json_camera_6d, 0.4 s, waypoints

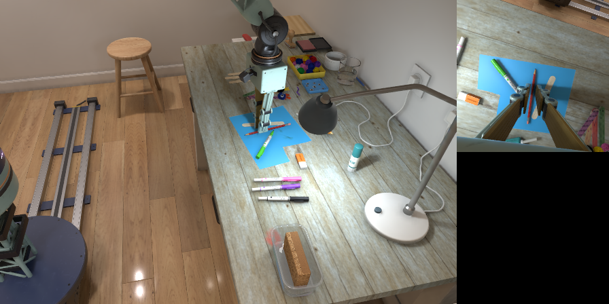R 111 -94 1191, 0 74 67, -36 -63 69, 17. Camera 766, 0 -74 -67
{"arm": {"position": [0.111, -0.094, 1.191], "rotation": [-0.934, 0.241, -0.264, -0.357, -0.630, 0.690], "gripper": 0.017}}

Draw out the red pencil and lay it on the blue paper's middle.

{"arm": {"position": [0.110, -0.150, 1.140], "rotation": [-0.934, 0.238, -0.266, -0.357, -0.632, 0.688], "gripper": 0.057}}
